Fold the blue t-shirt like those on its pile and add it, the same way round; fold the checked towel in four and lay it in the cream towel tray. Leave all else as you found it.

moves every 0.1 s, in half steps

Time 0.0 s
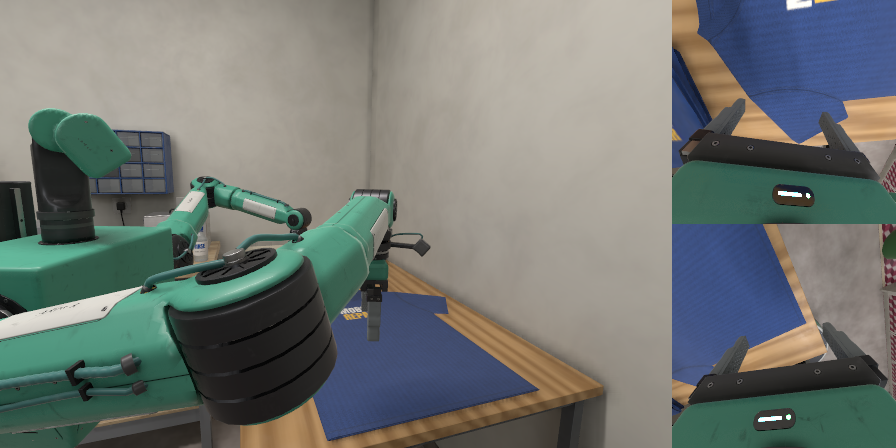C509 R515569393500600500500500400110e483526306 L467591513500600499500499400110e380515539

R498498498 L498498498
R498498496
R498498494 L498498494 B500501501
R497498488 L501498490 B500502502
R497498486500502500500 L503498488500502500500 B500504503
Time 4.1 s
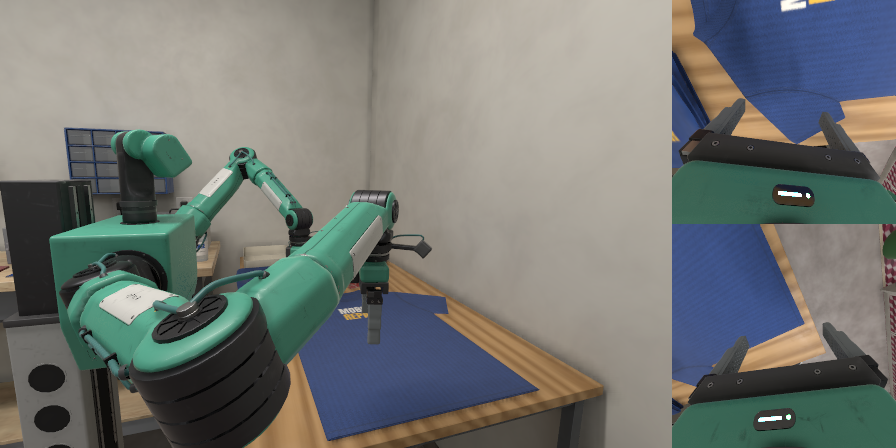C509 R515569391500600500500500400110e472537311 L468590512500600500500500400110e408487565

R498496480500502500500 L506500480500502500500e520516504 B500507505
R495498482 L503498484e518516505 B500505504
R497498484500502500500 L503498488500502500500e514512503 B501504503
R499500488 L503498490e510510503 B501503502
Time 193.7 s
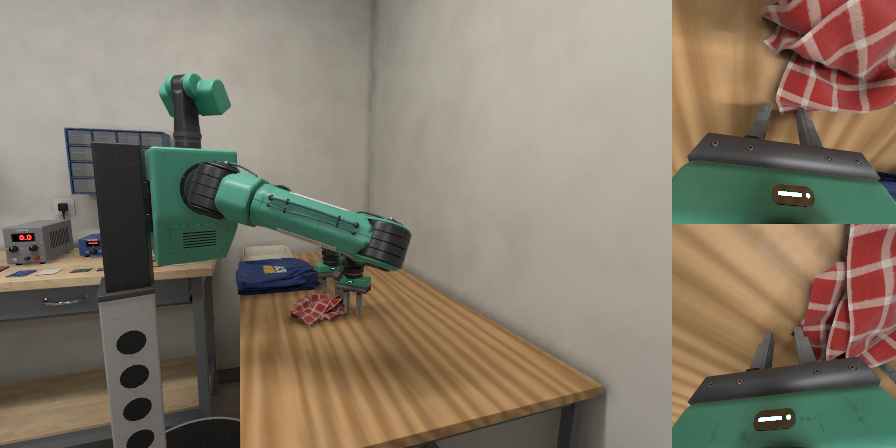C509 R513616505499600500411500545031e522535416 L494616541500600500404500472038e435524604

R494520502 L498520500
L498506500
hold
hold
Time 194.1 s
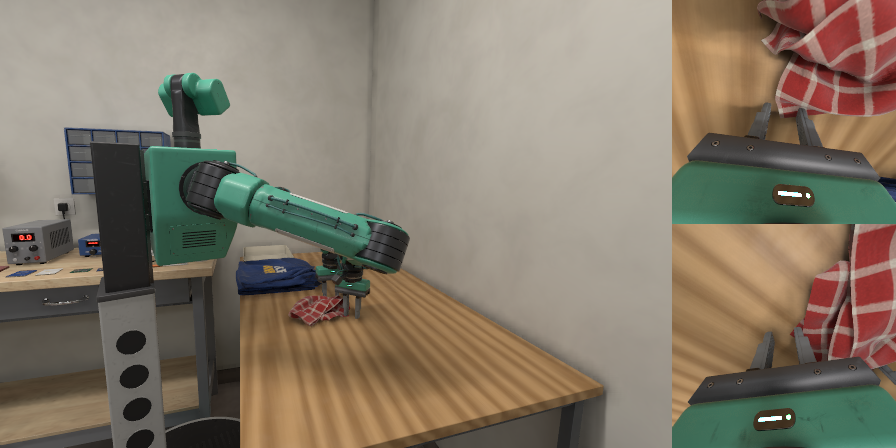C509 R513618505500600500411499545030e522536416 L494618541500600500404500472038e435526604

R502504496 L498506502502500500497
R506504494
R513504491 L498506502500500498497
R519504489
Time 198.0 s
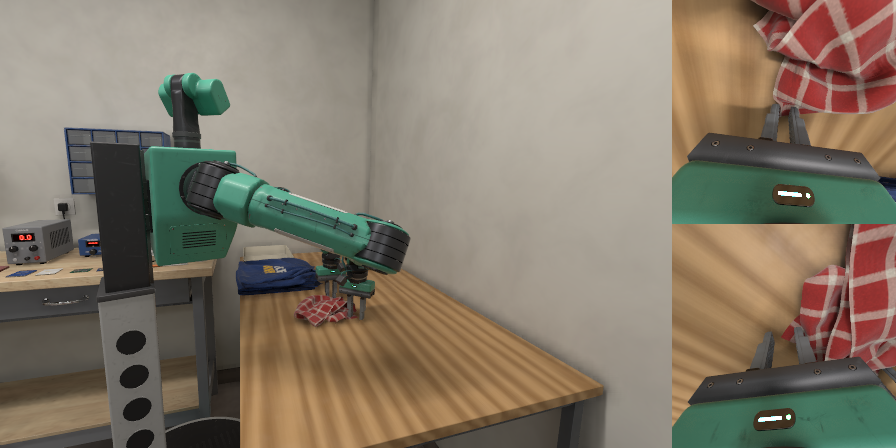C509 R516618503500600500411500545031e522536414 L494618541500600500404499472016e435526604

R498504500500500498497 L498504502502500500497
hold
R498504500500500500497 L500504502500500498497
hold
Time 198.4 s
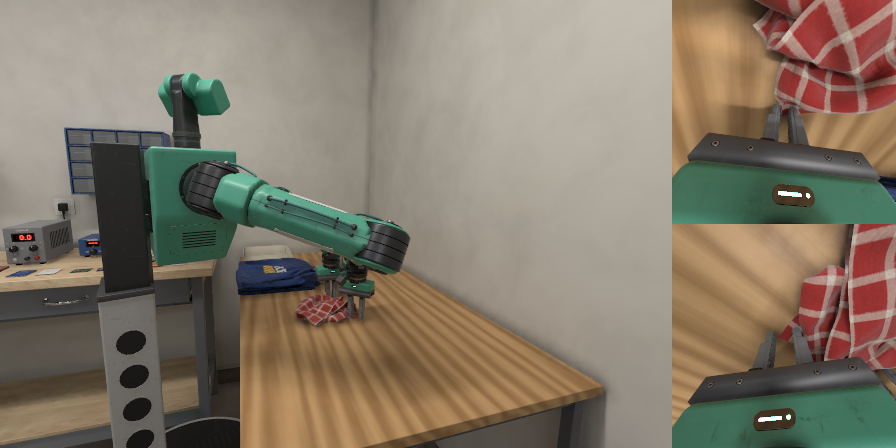C509 R516618503500600501411500545026e522536414 L494618541499600500404499472012e435526604

R500504500498500500497 L498504502500500500497
hold
R500504498500500498497
hold
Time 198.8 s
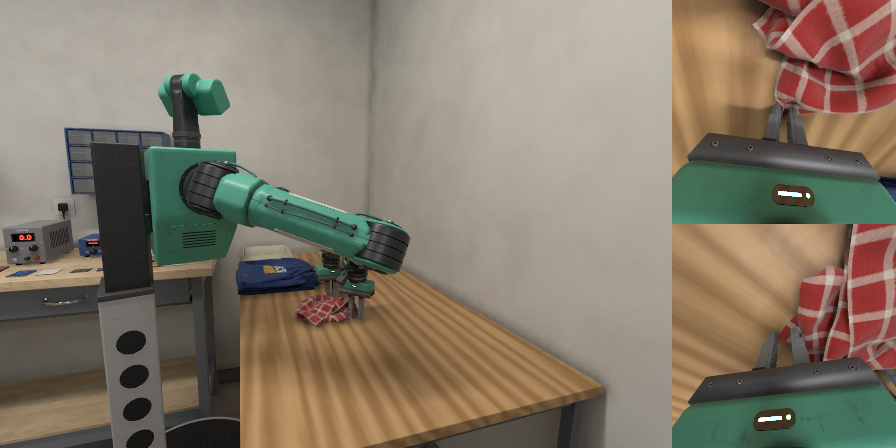C509 R516618503500600501411499545020e522536414 L494618541500600500404500472010e435526604

R498504498498500500497
hold
R500504500498500500497
hold
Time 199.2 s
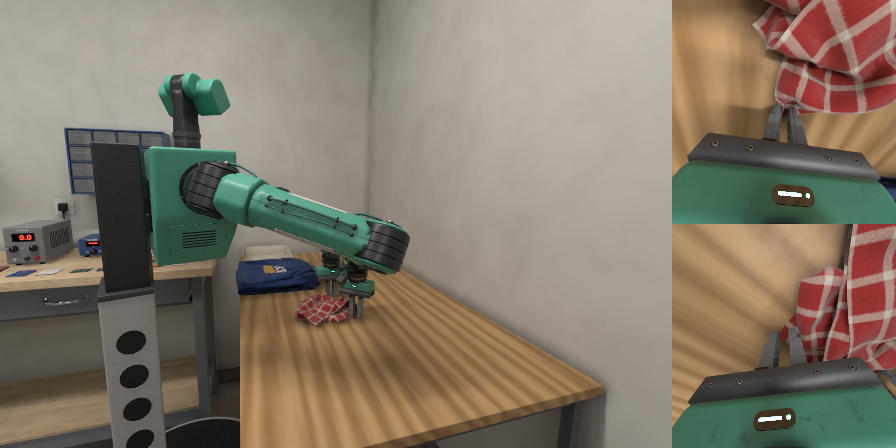C509 R516618503499600500411499545015e522536414 L494618541500600500404500472010e435526604

R500504498500502498497
hold
R498504498500500500497
hold
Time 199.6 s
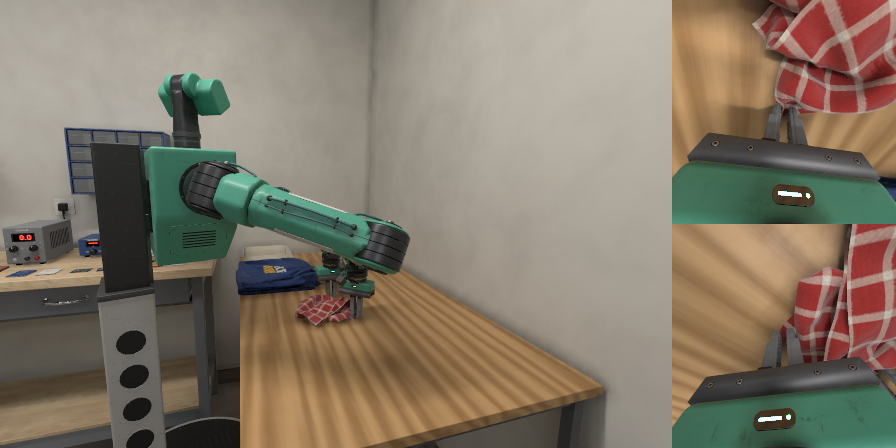C509 R516618503500600501411499545009e522536414 L494618541500600500404500472010e435526604

R498504500498500500497
hold
R500504500498500498497
hold
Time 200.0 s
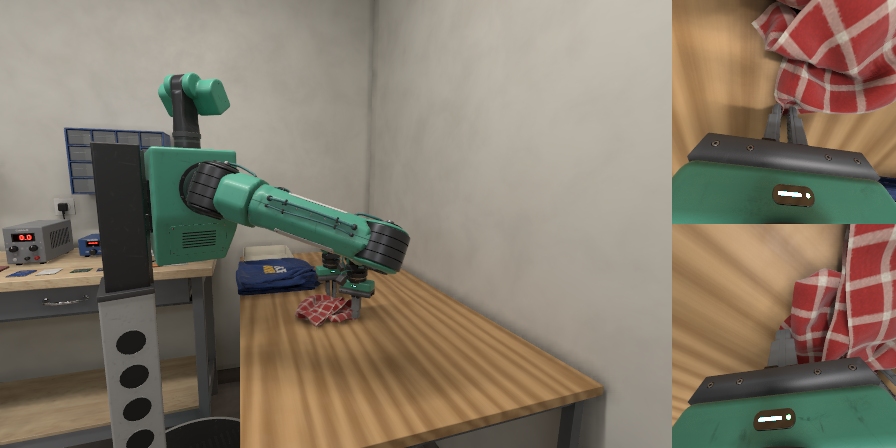C509 R516618503500600500411500545000e522536414 L494618541500600500404500472010e435526604

R498504498500500500500
hold
hold
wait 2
L498504502500500500495
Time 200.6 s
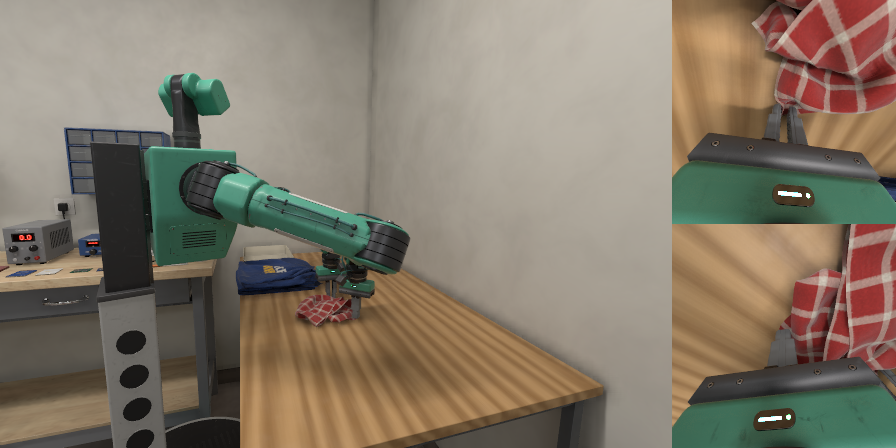C509 R516618503500600501411500545000e522536414 L494618541500600500404500472010e435526604

L498504502500500500495
hold
hold
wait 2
R502490496 L498492502
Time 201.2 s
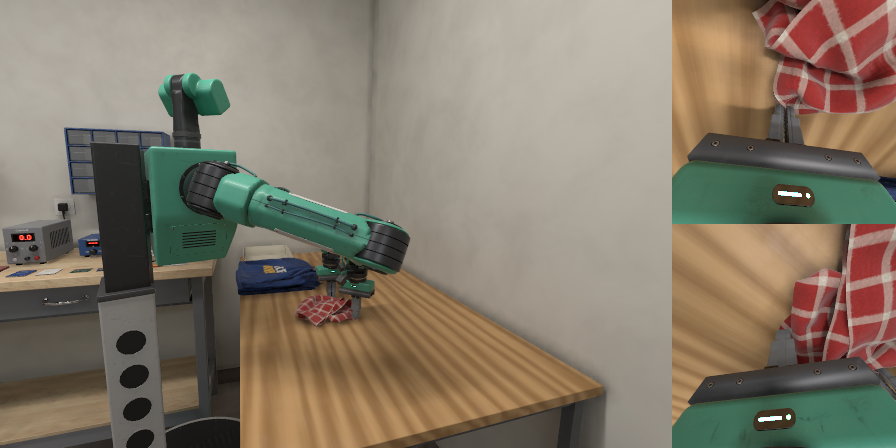C509 R516618503500600501411500545000e522536414 L494618541500600499404499472004e435526604

R506478494e504482496 L500478504e502482502
R508468495 L502468506
R506466494 L500464506
R506466494 L498466506
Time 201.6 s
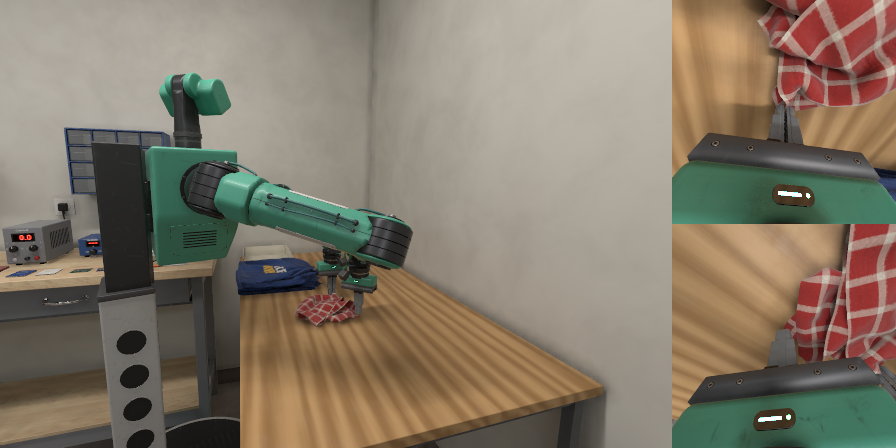C509 R518612502500600500411500545000e522532412 L495613542499600500404499472002e435522605

R506468494 L500468506
R504480496 L500480504
hold
hold
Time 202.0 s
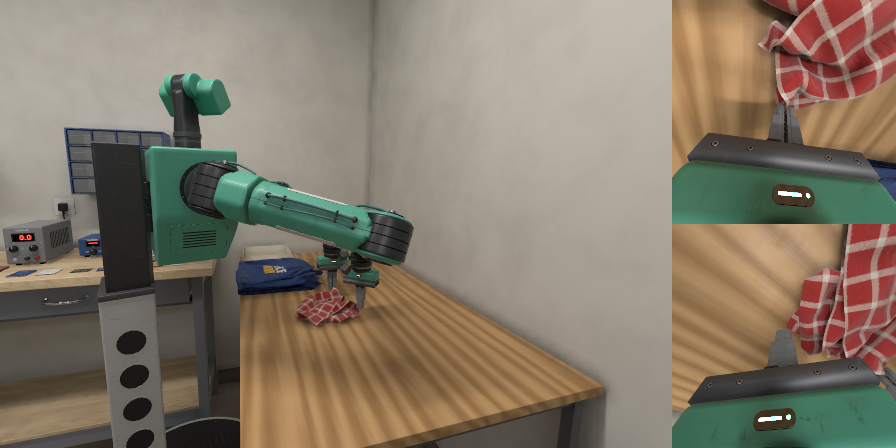C509 R520608501500600500411500545000e523530411 L495608543499600500404499472002e434520606

hold
R496498502
hold
hold
R496498502
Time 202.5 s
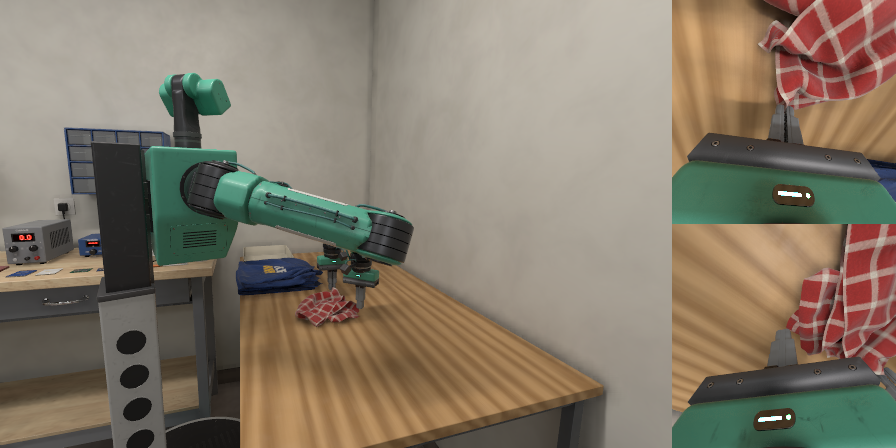C509 R519608501500600500411500545000e523530411 L495608543499600500404499472002e434520606

hold
hold
hold
R500504500500500500538
R504508498
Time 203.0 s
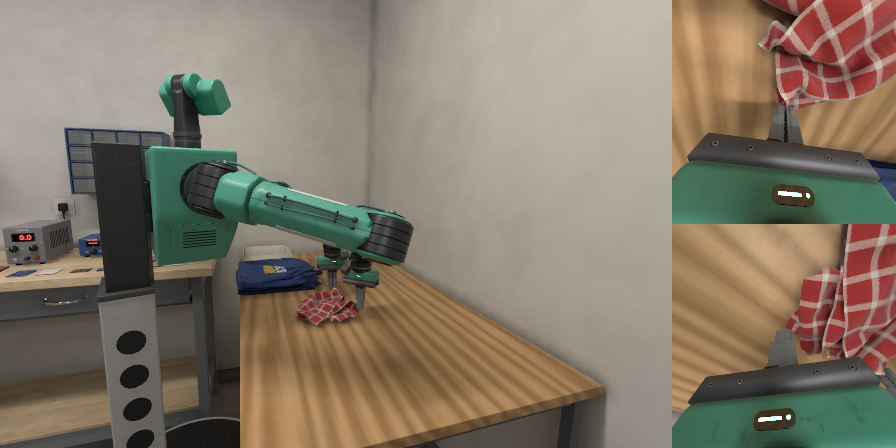C509 R520609501500600500411500545008e523530411 L495608543499600500404499472002e434520606

R504510498
R504510500
hold
hold
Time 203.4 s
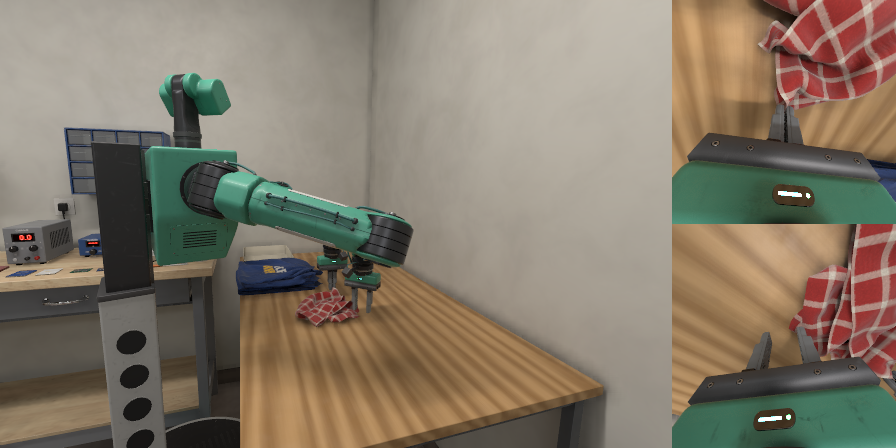C509 R521611501500600500411500545038e522531411 L495608543499600500404499472002e434520606

R498498500
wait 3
R498498500
hold
hold
R498508500
R498518500
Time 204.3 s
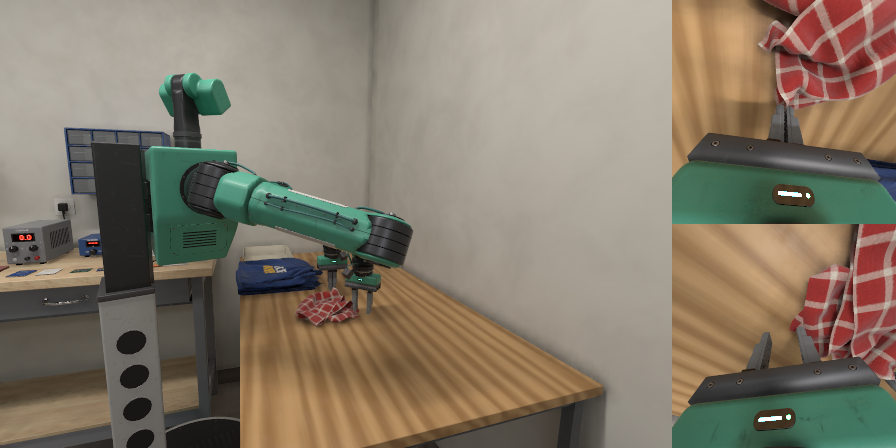C509 R521612501500600500411500545038e522532411 L495608543499600500404499472002e434520606

R498522500
R496518502
R490514503
R483510507
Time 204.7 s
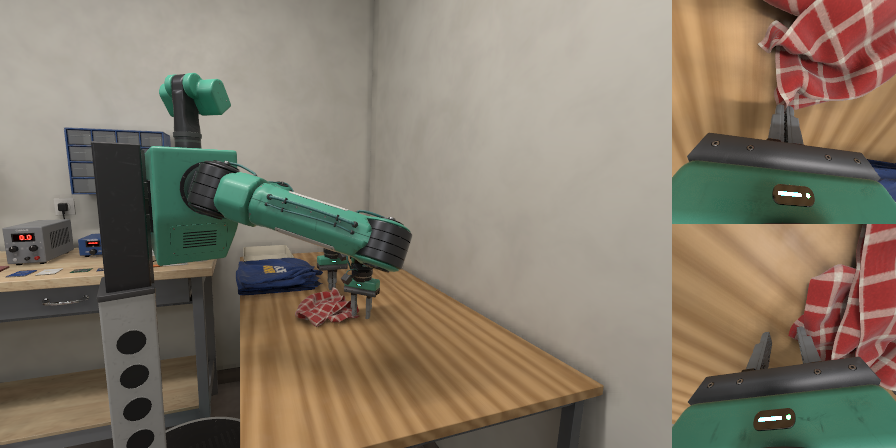C509 R520616501500600500411500545038e522534412 L495608543499600500404499472002e434520606

R479504508
R481500511
R487506507
R494512504
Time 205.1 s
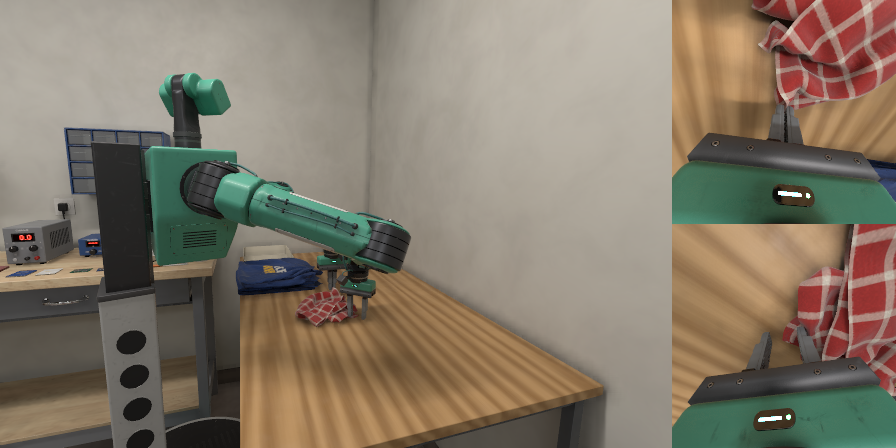C509 R517618503500600500411500545038e522535414 L495608543500600500404499472002e434520606

R496508500
hold
hold
hold
R496506500498500500497
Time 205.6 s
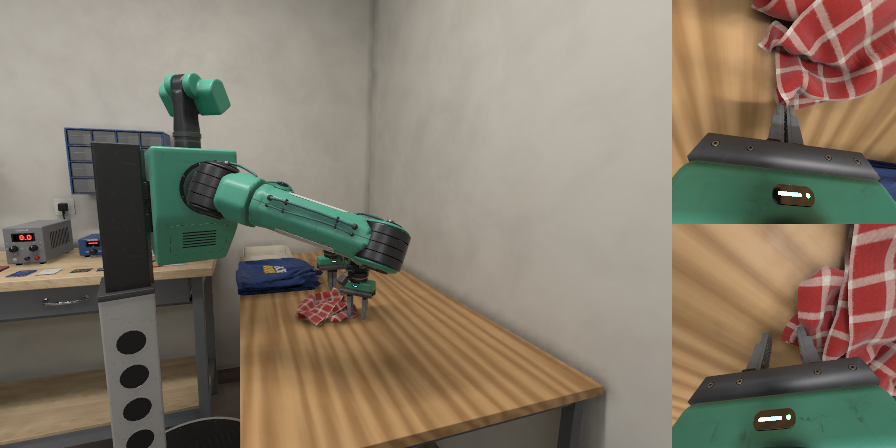C509 R517618503499600501411499545037e522535414 L495608543500600500404499472002e434520606

hold
R498506498498500498497
hold
R500506498498500498497
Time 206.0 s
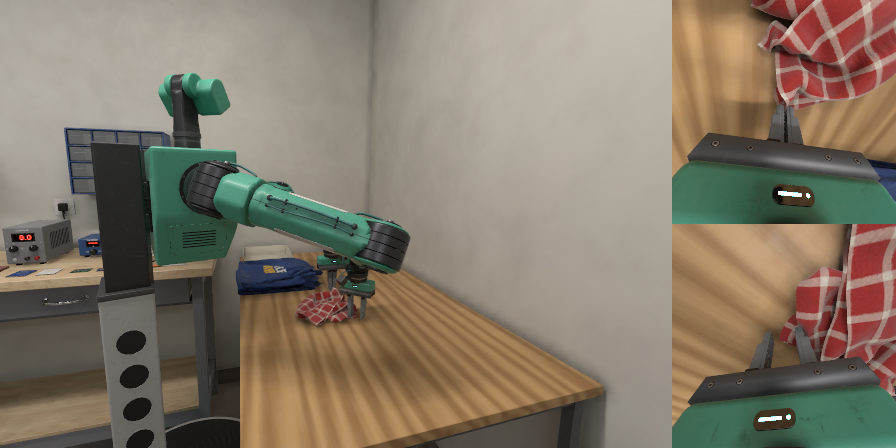C509 R517618503499600501411499545029e522536414 L495608543500600500404499472002e434520606

hold
R500506498498500498497
hold
R500506498498502500497
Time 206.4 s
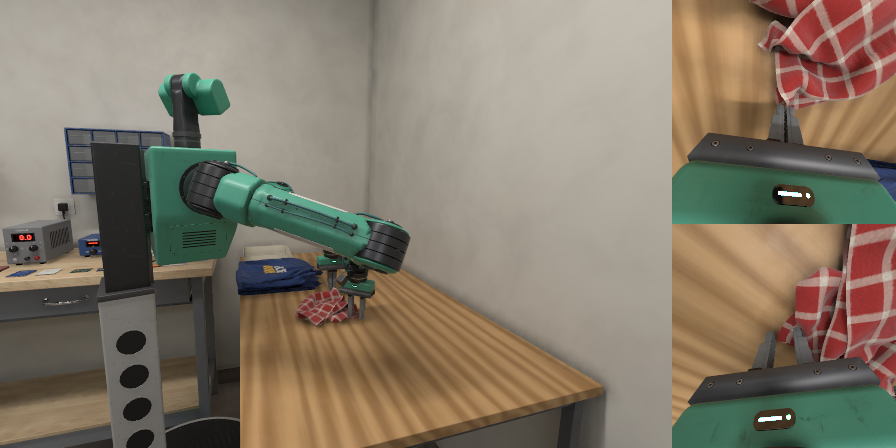C509 R517618503500600501411499545024e522536414 L495608543500600500404499472002e434520606

hold
R500506496498500498497
hold
R500506496498500498497
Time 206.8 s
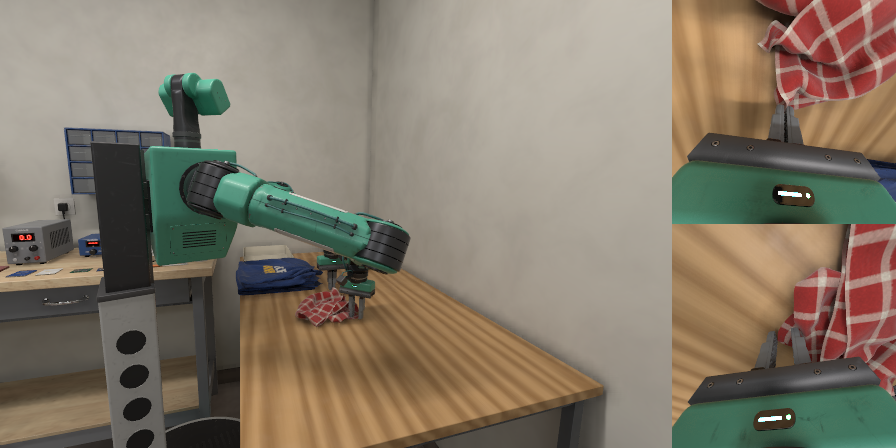C509 R516618503499600501411499545019e522536414 L495608543500600500404499472002e434520606

hold
R500508496498500498497
hold
R500506496498502500497
